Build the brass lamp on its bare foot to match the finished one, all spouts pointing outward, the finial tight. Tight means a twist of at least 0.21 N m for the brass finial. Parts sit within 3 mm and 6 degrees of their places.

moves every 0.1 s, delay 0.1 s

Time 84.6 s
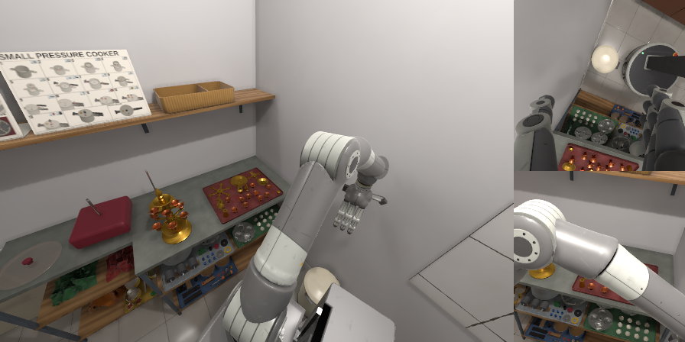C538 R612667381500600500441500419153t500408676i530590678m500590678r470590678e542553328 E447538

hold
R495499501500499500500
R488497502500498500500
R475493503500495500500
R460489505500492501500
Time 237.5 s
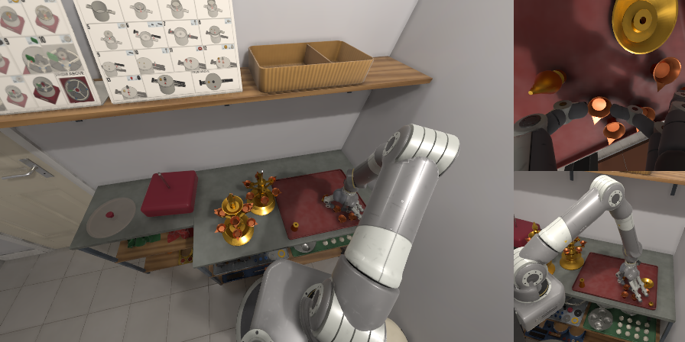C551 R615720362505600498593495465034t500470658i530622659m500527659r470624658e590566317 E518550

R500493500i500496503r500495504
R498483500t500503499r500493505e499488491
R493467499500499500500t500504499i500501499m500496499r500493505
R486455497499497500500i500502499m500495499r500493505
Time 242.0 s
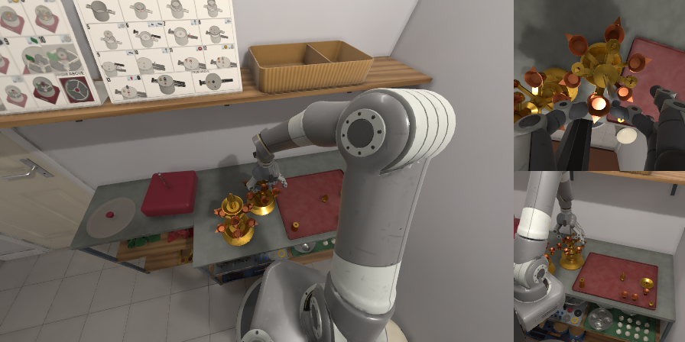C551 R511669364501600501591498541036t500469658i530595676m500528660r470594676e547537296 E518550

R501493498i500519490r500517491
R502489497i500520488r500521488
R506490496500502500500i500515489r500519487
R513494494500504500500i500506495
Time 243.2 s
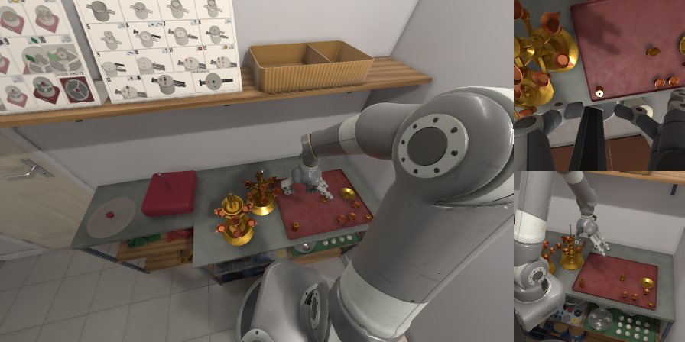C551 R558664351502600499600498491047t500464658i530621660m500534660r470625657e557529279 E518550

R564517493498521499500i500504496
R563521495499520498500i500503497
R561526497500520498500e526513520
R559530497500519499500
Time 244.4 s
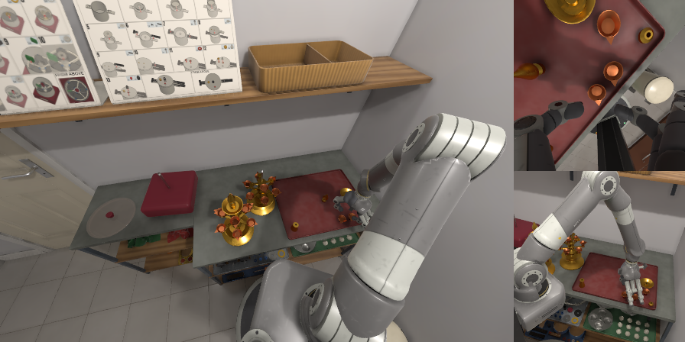C551 R619709346502600495571495430047t500464658i530623658m500534660r470625657e588555308 E518550

R499509501501500499500
R499502501501500499500i500501499
R499500501
hold
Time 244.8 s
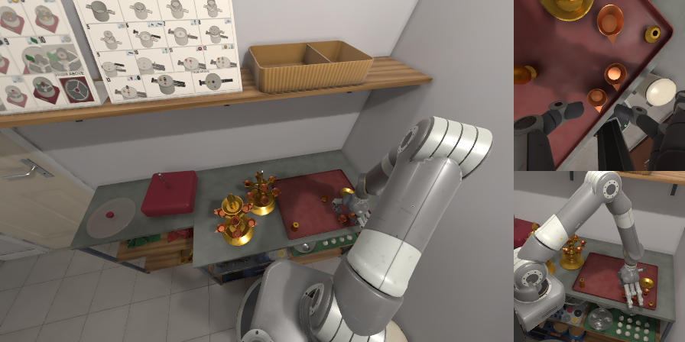C551 R619712347503600496571495430047t500464658i530624657m500534660r470625657e589557309 E518550

hold
hold
hold
R500508500
R500516500500501500500
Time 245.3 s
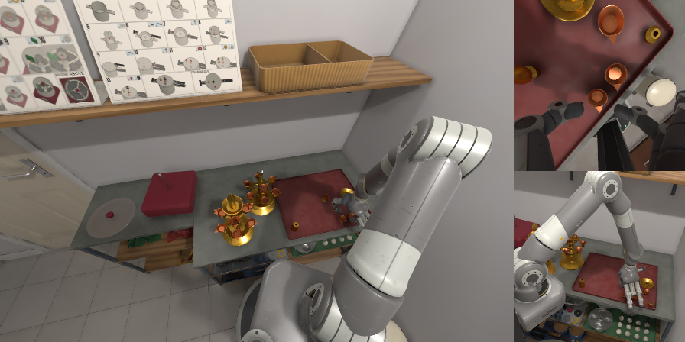C551 R619713347503600496571495430047t500464658i530625657m500534660r470625657e589557310 E518550

R500520500
R500518500
R499511499
hold
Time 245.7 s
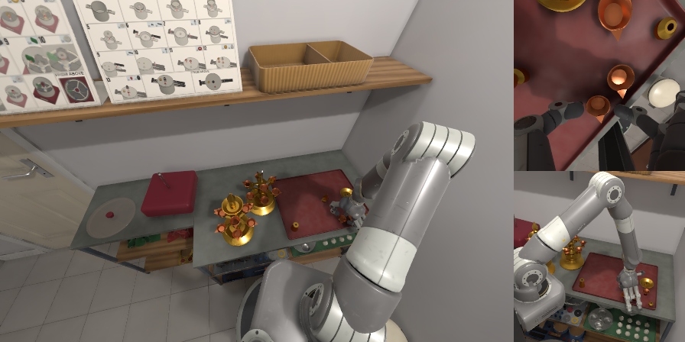C551 R618720347503600496570495429047t500464658i530625657m500534660r470625657e590563313 E518550

hold
Rt500503500m500495500
Rt500504500
Rm500495500
R500500500t500505500m500495500
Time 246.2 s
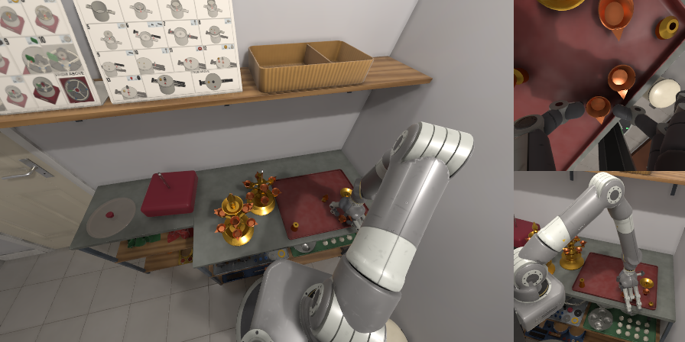C551 R618720347503600496570495429041t500466658i530625657m500530660r470625657e590562313 E518550

Rt500506500m500495500
Rm500495500
Rt500500499m500498499
Rt500501498i500496504m500494497r500498502
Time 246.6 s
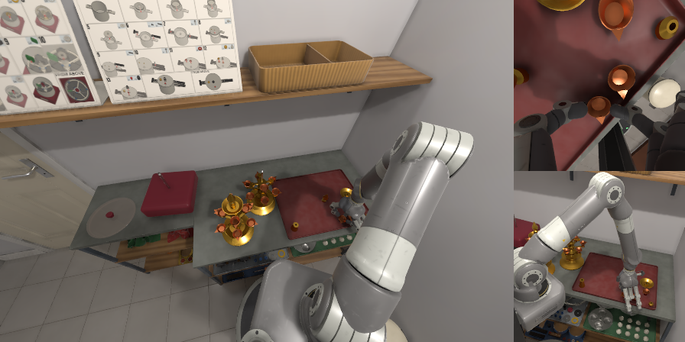C551 R618720347503600496570495429034t500470658i530625657m500527661r470625657e590562313 E518550

R500500500i500493506r500495504e504500497
R500494500t500503499i500493506r500494505e502495494
R499485500500499500500m500496499r500495504
R493471501501495499500t500504499i500495503m500496499r500494505
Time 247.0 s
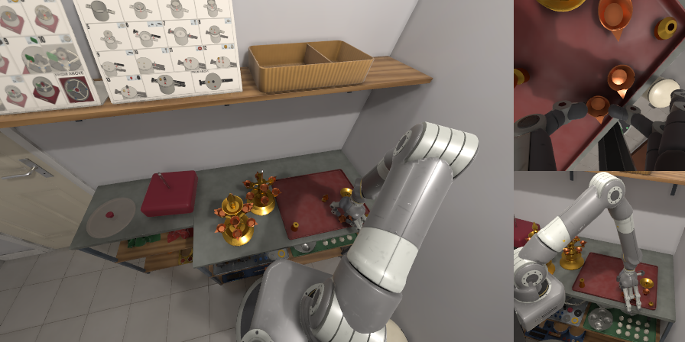C551 R618718347503600496570495429032t500469657i530618662m500524659r470619662e590560311 E518550

R484461503502489499500t500505499i500495504m500495499r500493505
R467458506503478498500i500493505m500493498r500494505
R452461508504467498500t500506498i500492505m500492497r500495503
R443464510503461499500i500494504m500490496r500495503
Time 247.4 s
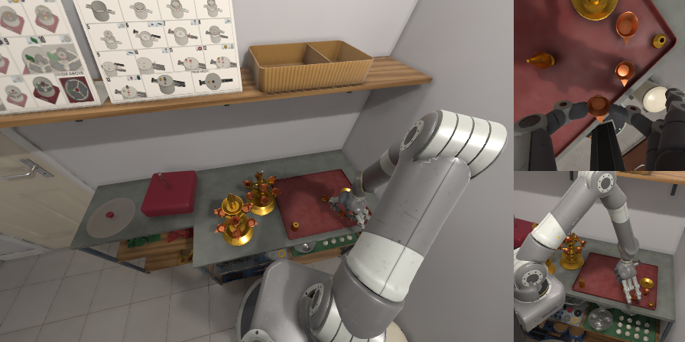C551 R608701349506600502586496449031t500470658i530612667m500525660r470613667e579545301 E518550

R442467511502459500500t500507498i500494504r500498502
R441469513501459501500t500507497i500493504m500489495r500502499
R441470514500458501500e491486480
R441469515498458501500m500489496r500501499
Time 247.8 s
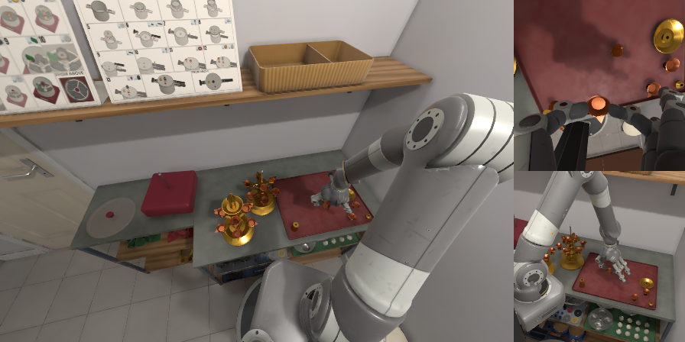C551 R582687354504600509599495509031t500471658i530603673m500525660r470608670e571536291 E518550

R442469517497458501500i500495502
R441471519497458501500
R441472521497458500500i500495502m500489495r500497502
R441473523497458499500i500496502r500495503
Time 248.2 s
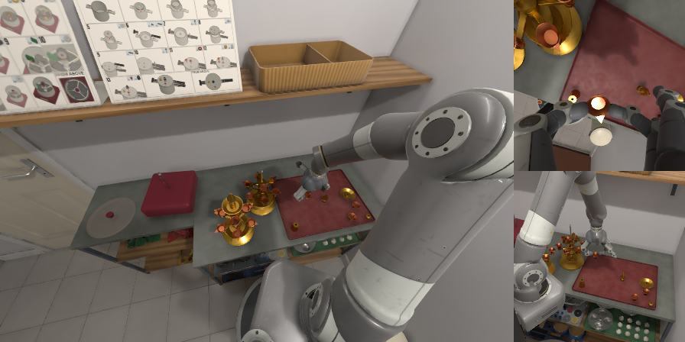C551 R556673361500600506573496568031t500471658i530598675m500524661r470608670e566534289 E518550

R441475526497459498500
R444481528498461498500
R449487528498465499500e496516528
R462494524499474500500e499516526
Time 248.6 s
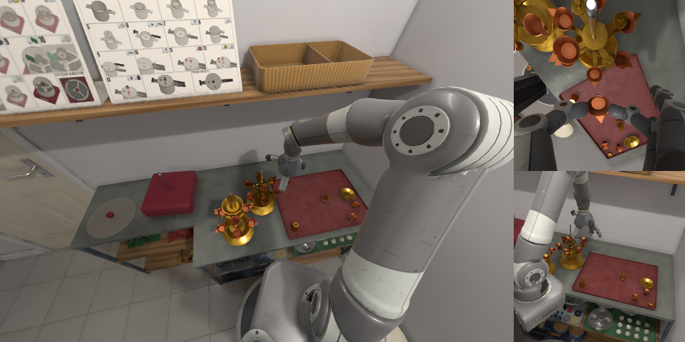C551 R531664372501600502520497598031t500471658i530594676m500524661r470603673e563539298 E518550

R475500519500483501500r500498501
R487505510500492501500
R496507503500498501500
R501505500
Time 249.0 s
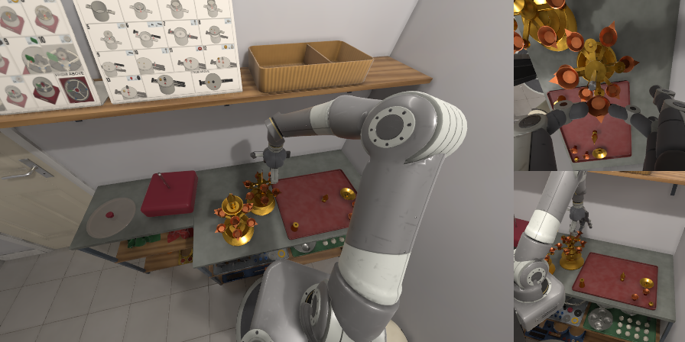C551 R521664378500600501498499600031t500471658i530594677m500524661r470602674e562543305 E518550

hold
Rr500498501
hold
hold
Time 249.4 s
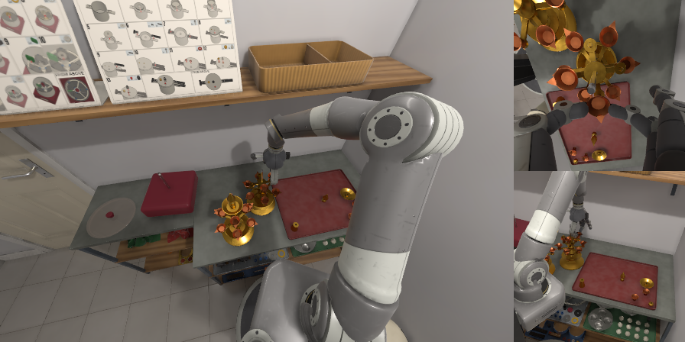C551 R521665378499600501498499600031t500471658i530594677m500524661r470600674e562543305 E518550

hold
hold
R499504501
R499508502
R500510501
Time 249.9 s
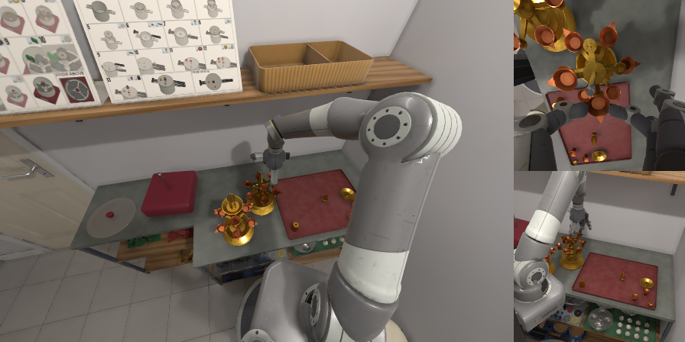C551 R521667379499600501498499600031t500471658i530594677m500524661r470600674e562544306 E518550

R500509500
R500506499
hold
R500500500
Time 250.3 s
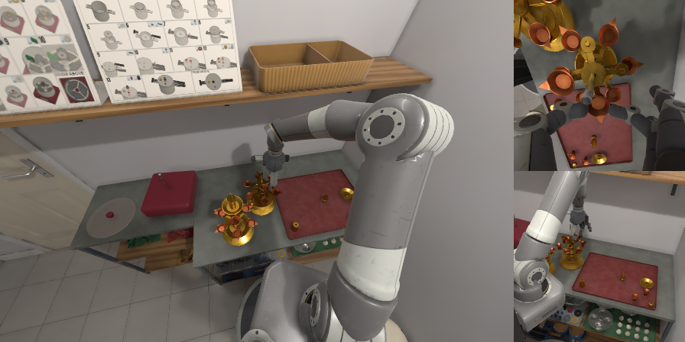C551 R521670379499600501498499600031t500471658i530594677m500524661r470600674e562545307 E518550

hold
Rt500505498m500492497r500499500
Rt500502499m500497499
R500499500t500499500m500501500r500501500
R500498500t500498500m500502500r500501500
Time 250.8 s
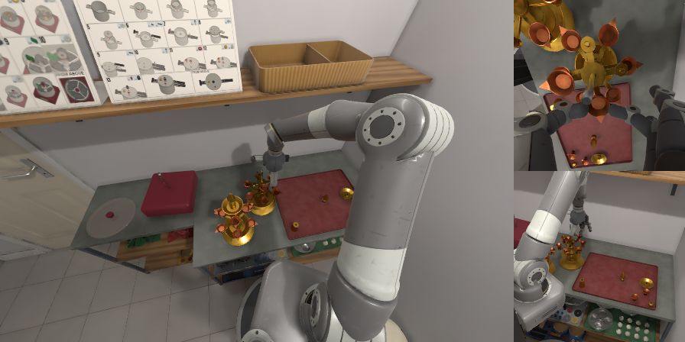C551 R521669379499600501498498600031t500470658i530594677m500525661r470600675e562545307 E518550

Rt500496500m500504500
R500498500t500495500m500505500
R500497500t500493500i500515492m500508499r500512493
R501493500t500496500i500520489r500514491
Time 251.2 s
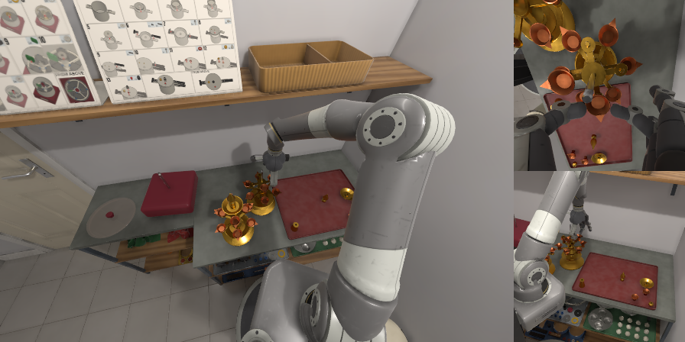C551 R521669379499600502498498600041t500466658i530597675m500530661r470603673e562545306 E518550

R503490500500499500500i500519488r500512492
R508492500500497500500i500515489r500509493
R515497500500493501500i500511491r500510492
R529501498500487502500i500508493r500510492
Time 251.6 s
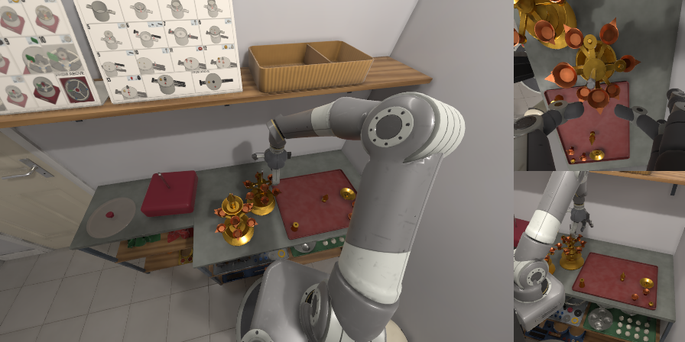C551 R524666379499600502492498600048t500463658i530619661m500534660r470617663e564543304 E518550

R544504495500481502500i500505496
R556507490500479502500
R563508488500478501500e537501484
R565509486500480501500
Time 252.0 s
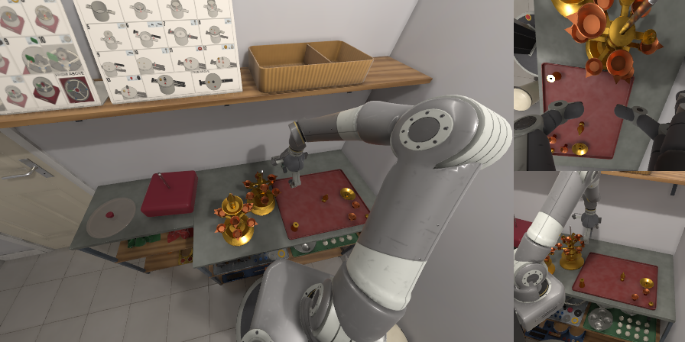C551 R547668376496600501462497592048t500463658i530625657m500534660r470624657e578543298 E518550

R565511485500482501500
R564512483500484500500
R563513482500486499500
R563514481501488499500
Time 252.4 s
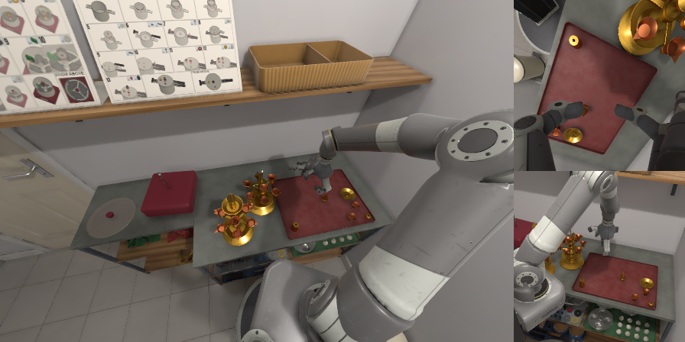C551 R576673368495600501440496580048t500463658i530625657m500534660r470624657e591544290 E518550

R563516480501489499500
R562518479501490499500e529510483
R561521480501491499500e531513484
R560524480501491499500e530516486
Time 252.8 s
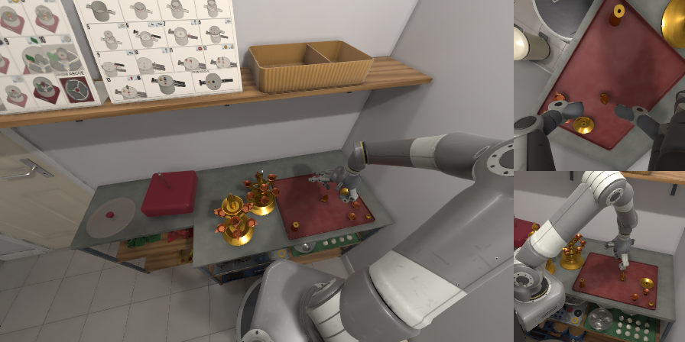C551 R603681360495600502428495569048t500463658i530625657m500534660r470624657e605549283 E518550

R558527480501491499500e529519487
R554533482501491499500e530524491
R548539484501491499500
R534544490501493499500
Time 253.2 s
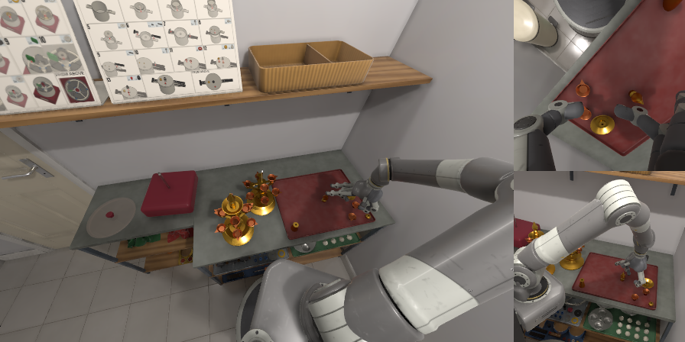C551 R627696352495600503418494557048t500463658i530625657m500534660r470624657e618560279 E518550

R519544495500496499500
R507534499500498499500
R501521500
R500509500
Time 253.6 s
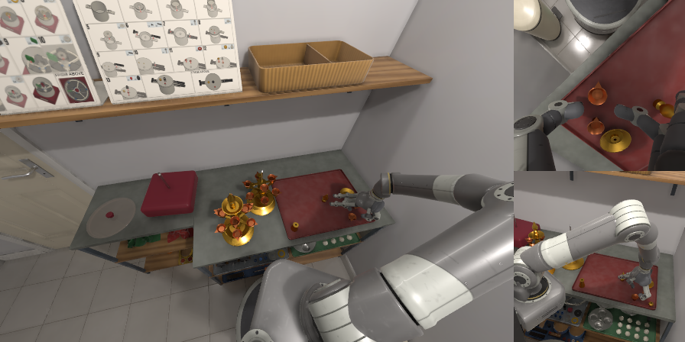C551 R632711350495600502416494554048t500463658i530624657m500534660r470624657e624570282 E518550

hold
hold
hold
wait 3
R499508500
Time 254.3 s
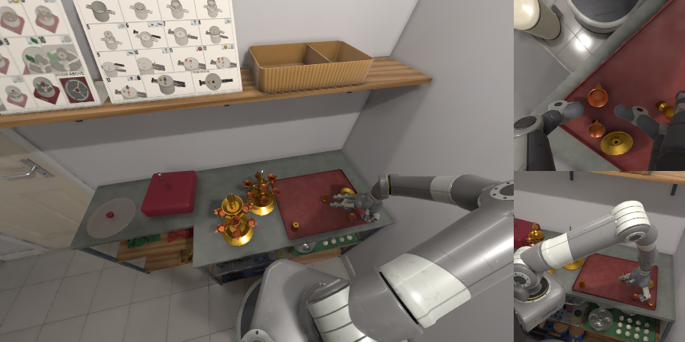C551 R633712350495600503416495554048t500463658i530624657m500534660r470624657e624570283 E518550

R499517500500501500500
R500521500
R500518500
R500510500
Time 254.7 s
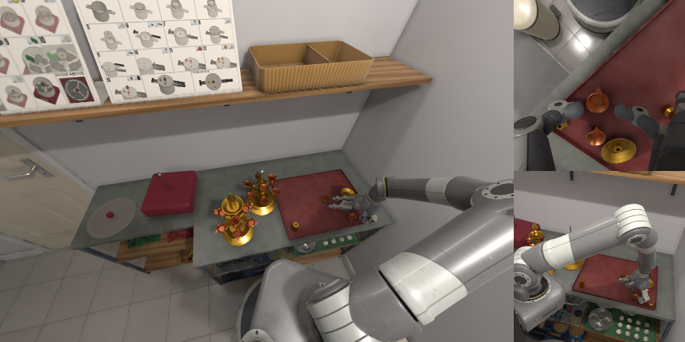C551 R632719350495600502417495555048t500463658i530624657m500534660r470624657e626575286 E518550

R499503500
hold
R500500500
Rt500503500m500496500
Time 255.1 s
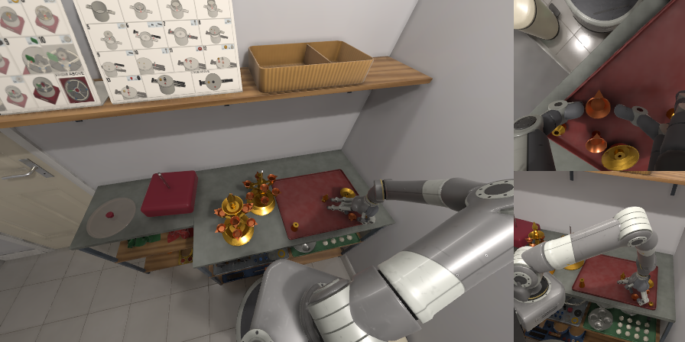C551 R632720351495600503416495555048t500463658i530624657m500534660r470624657e626575287 E518550

Rt500504500m500495500
hold
Rt500505500m500495500
Rt500506500m500495500
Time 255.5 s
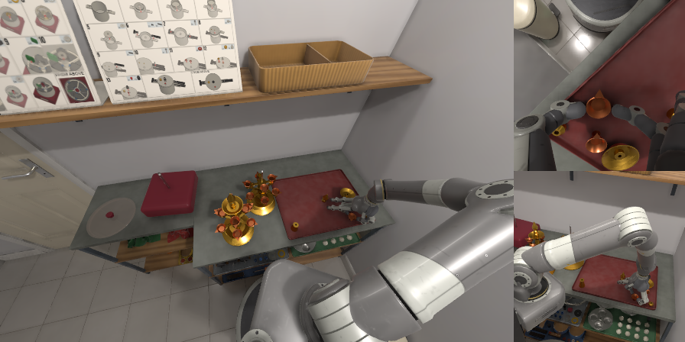C551 R632720351495600503416495555039t500467658i530624657m500529660r470624657e626575287 E518550

Rm500495500
Rt500501499m500498499
Rt500501499i500495504m500495498r500498502
R500499500i500493506r500495504
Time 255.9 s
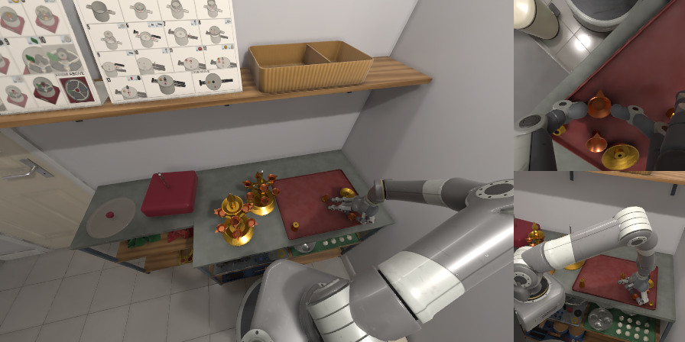C551 R632720351495600503416495555035t500469658i530624658m500527660r470624658e626575286 E518550

R500493500t500503499i500492506m500495499r500494505
R499484499i500492506
R493468498t500504499i500492506m500496499r500494504e493478486
R485455495t500505498i500493505m500494498r500493505
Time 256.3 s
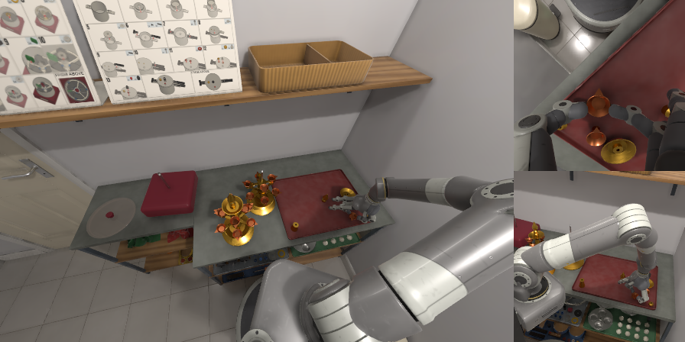C551 R631713350496600503416495555032t500470658i530614666m500525659r470617663e624570283 E518550

R472449491500501500500t500505498i500492505m500493497r500492506
R459448488501502500500t500506498i500493504m500492497r500492505
R451451487500503500500i500493504m500491497r500492505
R448454487500503500500t500507497i500492504m500490496r500493504
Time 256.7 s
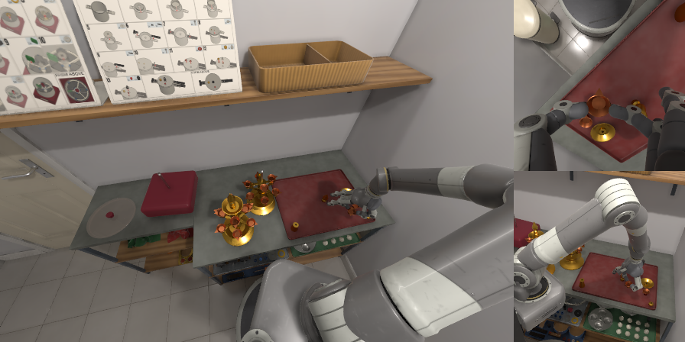C551 R615690346497600504418495557032t500470658i530605671m500525660r470607670e611550275 E518550

R446457489500503500500i500492504r500492504
R444459490499504500500
R442460492499505500500i500496502r500493503
R441462494499505501500e452475483
